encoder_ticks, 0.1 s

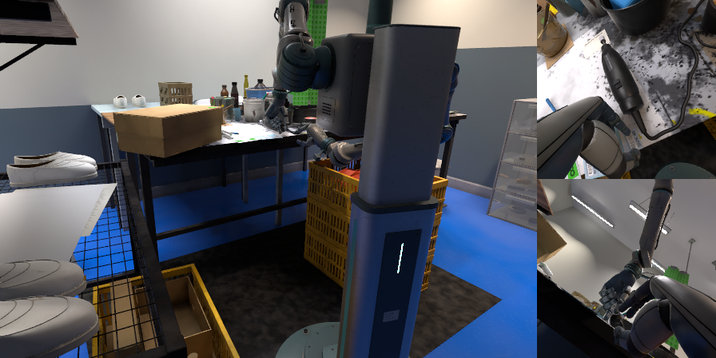R joints 33 38 93 111 -102 71 -83, 482 54 811, 85 40 -34, 31 15 94, 22, tips 15 29 122, 24 66 123, 6 66 123, -9 31 79, -19 33 70. L joints 131 -11 6 82 9 -51 58, 572 94 825, -44 -22 -87, -75 -44 49, 9, tips 15 -28 122, 15 -67 123, 6 -37 87, -9 -31 78, -18 -32 70. Torso joints 726. Camera -800 504 1083, 92 -23 -32, -24 -97 1
2429,2482,3106,3306,889,2851,1104,22,15,29,122,24,66,123,6,66,123,-9,31,79,-19,33,70,3544,1923,2113,2980,2150,1464,2714,9,15,-28,122,15,-67,123,6,-37,87,-9,-31,78,-18,-32,70,726

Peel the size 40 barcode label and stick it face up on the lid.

2429,2482,3106,3306,889,2851,1104,22,15,29,122,24,66,123,6,66,123,-9,31,78,-18,33,71,3533,1925,2110,2965,2150,1459,2712,8,15,-28,122,15,-67,123,6,-36,86,-9,-31,78,-18,-32,71,726
